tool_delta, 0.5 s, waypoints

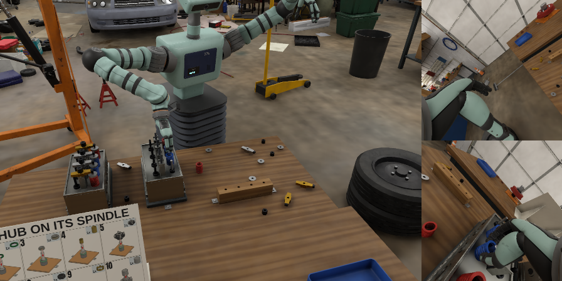R -167 690 1044, 0 100 0, 26 0 -97, 20, tips 12 22 104, 17 54 105, 4 56 106. L 404 298 1454, 0 100 0, -57 0 82, 81, tips 13 10 103, 18 -89 104, 3 -90 105. Base. Camera 834, 0 53 85, 100 1 0

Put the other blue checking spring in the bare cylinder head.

R500500500500501500507t500497500i500504500m500504500 L499500500500500500500 B500500499
